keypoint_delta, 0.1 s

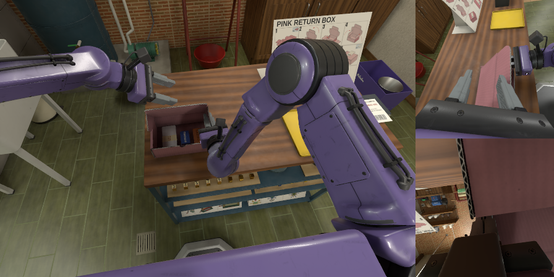R 1 565 452, -21 21 96, -97 5 -22, 7. L -111 424 435, 69 65 32, 15 31 -94, 50. Base. Head -9 57. Camera 1489, 0 84 54, 100 0 0

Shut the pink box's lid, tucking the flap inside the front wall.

R500501500494499499507498502 L501507491500500500500500500 B500500500
